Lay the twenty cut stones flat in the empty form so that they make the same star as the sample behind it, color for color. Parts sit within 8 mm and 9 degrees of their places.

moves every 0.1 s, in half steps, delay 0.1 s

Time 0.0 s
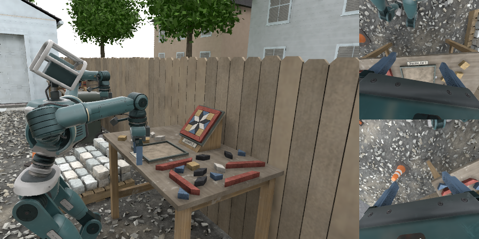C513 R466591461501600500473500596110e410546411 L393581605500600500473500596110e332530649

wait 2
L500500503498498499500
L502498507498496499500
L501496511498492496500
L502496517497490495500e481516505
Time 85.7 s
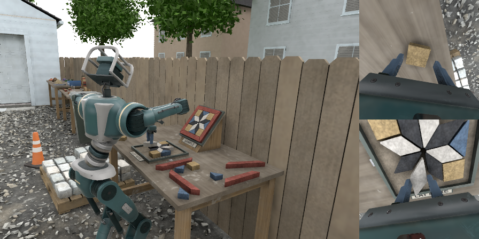C513 R457638645501600501554500416040e509564594 L393646710500600501400500508076e324574686

R500512497499500494500 L507528501
R500520497500500490500 L504528501
R501524498501500486500 L502520501500502500460
R501522498503500484500 L500510500500502500460
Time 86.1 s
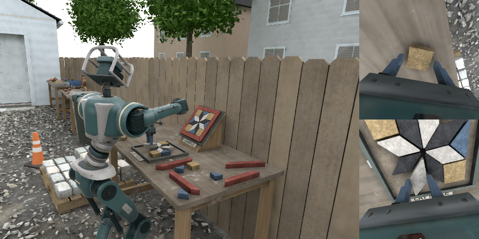C513 R457642645508600501553497416040e506565597 L394651710500600501400500509076e326575687

R503518500503500487500 L500504500500500500460
R504514501502500491500 L500500500500500500460
R504512501502500494500 L500500500500500500460
R504508501 L500500500500500500490
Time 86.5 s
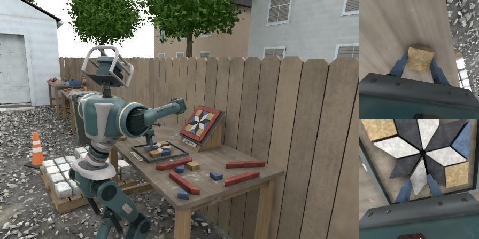C513 R458646645515599503553495415040e504565599 L394652710500600501400500509058e326575687

L500500500500500500490
R500500500 L500500500500500500490
R500500500
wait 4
R500500500498500499510 L500500500500500500504
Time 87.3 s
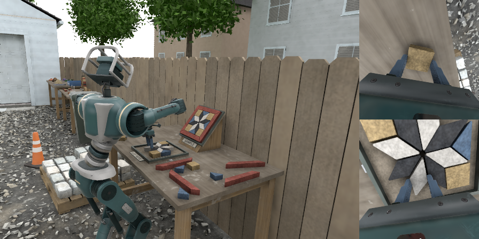C513 R458646645516599504553495415040e504565599 L394652710500600501400500509057e326575687

hold
hold
hold
R505490497 L500488500
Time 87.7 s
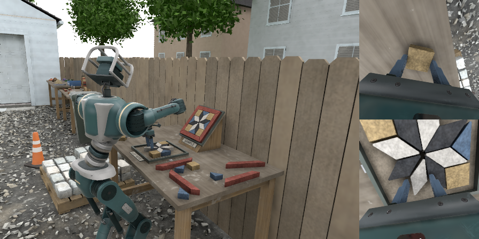C513 R458646645516599503553494415050e504565599 L394652710500600501400500509058e326575687

R514472489502500501500 L501466498
R537464471500500503526 L510444490501496498500
R567474444499500504500 L524430473500492500500e503480500
R589490426498500506500 L545438451500486500500
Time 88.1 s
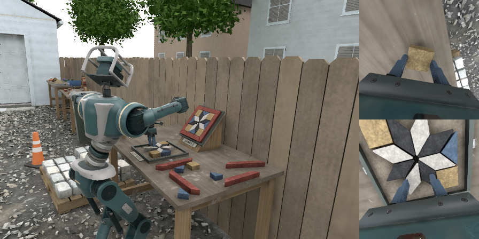C513 R466640639514599503553495415062e511561590 L396642708500600501400500506058e325573687

R597498422499498507500 L566462432500480500500
R595500422498498506500e558494382 L575484421500474500500
R596500421499500504500e545496379 L577496418500472500500
R595500422499500504500e536500374 L578498417501474498500
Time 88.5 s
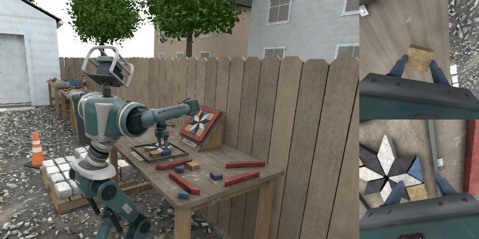C513 R486640622510599503554497416076e524560565 L411637692500600501401500488058e337570692

R596500421498498506500 L581498417501474498500
R596500421496498505500 L580498415498472499500e599484524
R596500421496500505500 L578498417498472499500e608482516
R595500422499500504500 L578498417500472500500
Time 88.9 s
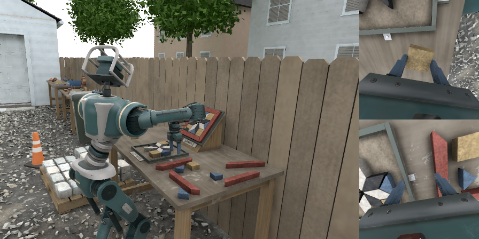C513 R504640608506600502555498417076e527562544 L425637676500600501404500472058e352568697

R595502422499498504500 L578500417500472500500
R588506427499498504500e481516410 L572500422500476497500
R576512436497500503500 L563502433500478497500
R555516455497500503500 L547506448498482499500
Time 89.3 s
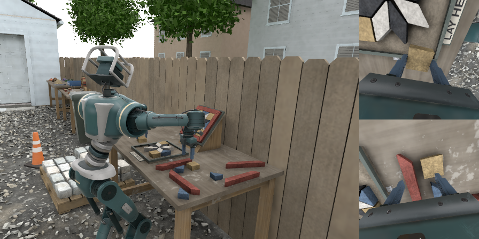C513 R525641591502600501556500417076e524567517 L442637658500600502412501453058e381565697

R533520473 L529512467500488500500
R514516489 L515510484
R504508495
hold
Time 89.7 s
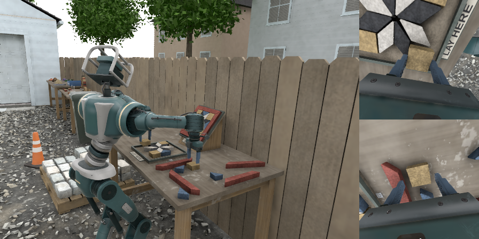C513 R529644587501600500556500417076e523569514 L447639653500600502415501448058e388567695

L500498500
hold
R499508502 L499502502498502499490
R499520502 L493508505498504499500
R500528500 L491518505501504496500
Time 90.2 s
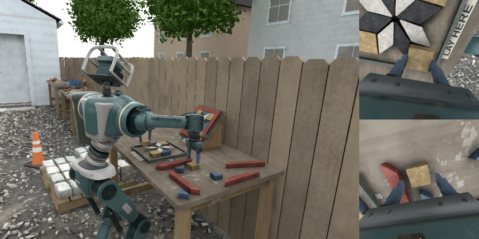C513 R529646587501600500556500417076e523569515 L446640654500600501414501449058e387567696

R500524500 L496526502504502493500
R500516500501500498460 L500528500505502491500
R500506500501500498460 L501524498505500491500
R498500499500500500460 L503520497505500491500
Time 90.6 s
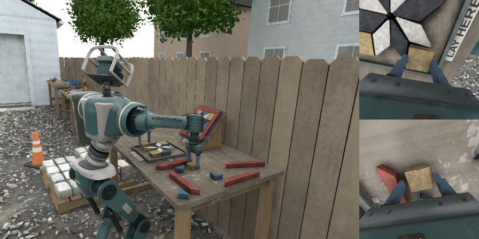C513 R529650587501600501556500417065e523570516 L446646654507600503413507450058e385571696

R500500500500500500460 L504514498504500495500
R500500500500500500460 L504508498
R500500500500500500490 L503504500
R500500500500500500490 L500502500
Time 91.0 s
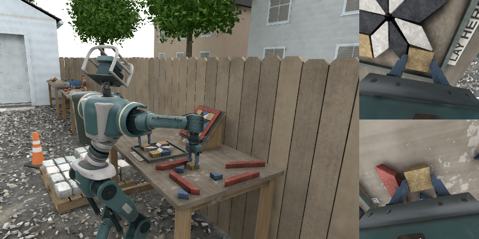C513 R529650587501600500556500417058e523570516 L446648653509600505414510451058e386572696

R500500500500500500490
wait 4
R500500500500500500504 L500502500501500498510
hold
hold
hold
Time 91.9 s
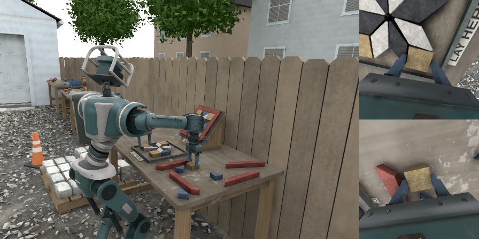C513 R529650587501600500556500417058e523570516 L446649653509599506414511451067e386572696

R500486500 L496488502
R502460501 L492468506499500502500
R492438519 L477458525497500503540
R476428545 L450464552497500503540
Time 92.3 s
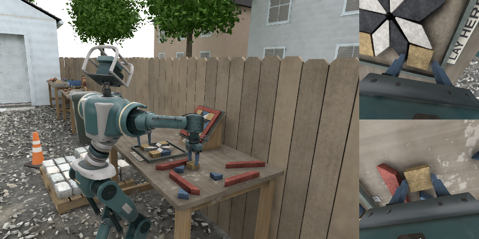C513 R529645587501600500555500417058e523569515 L445644654509600505414510451068e382569697

R459442575 L431474572497502503539e394482509
R445468599500502500500 L423482579496502505500
R440490611 L423488579496500505500
R439498616e509478628 L423490579498500506500
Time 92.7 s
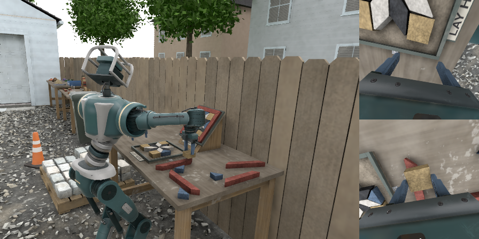C513 R520635604501600500555499416058e527563534 L431639669506600503413506451102e358567698

R436498616 L423490579498500506500
R438500614500502500500 L421488578496500505500
R441502607 L428490573496500505500e421506474
R448502595 L438490563499502504500e439504476
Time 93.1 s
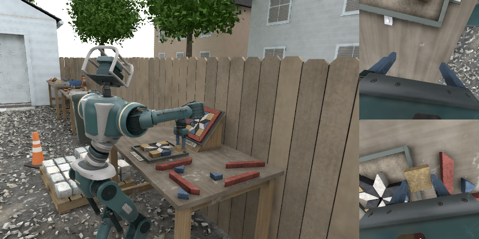C513 R508635626501600500554499416058e526561556 L417637684503600501413503451110e342569694

R463506571 L451494548499502504500e458504481
R477512543503502500500 L465496533e470504486
R489512522 L481496520
hold
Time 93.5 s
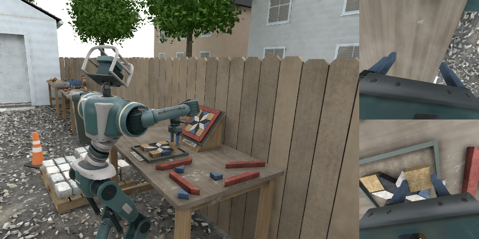C513 R499638642501600500553500415058e522563573 L406636696501600499412500452110e331570690

hold
hold
R500498500
R500498500500500500490
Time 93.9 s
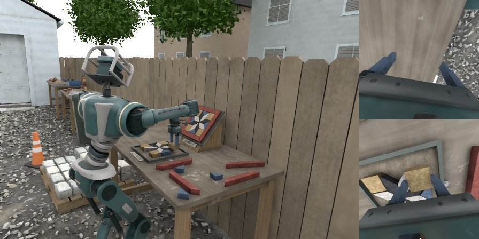C513 R499638642501600501553500415058e522563573 L405636696501600500413500452110e331570690

R497504500
R497510500502498501500
R498520499505498504500
R500526497509500505500
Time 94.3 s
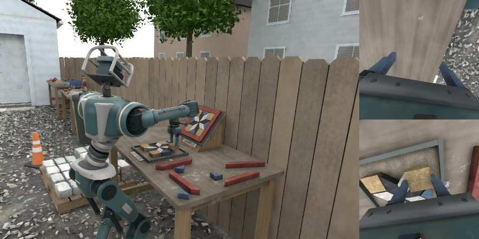C513 R499640643500600502554501416058e522564573 L405636696501600500413500452110e331570690

R498526496511500506500
R497522497508500506500
R496516499506500505500
R497510500
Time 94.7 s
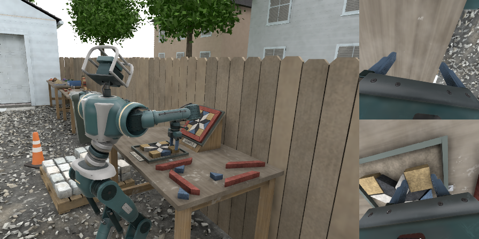C513 R498645642496600508554509416058e524568570 L405636696501600500413500452110e331570690

R497506500
R500504500
hold
hold
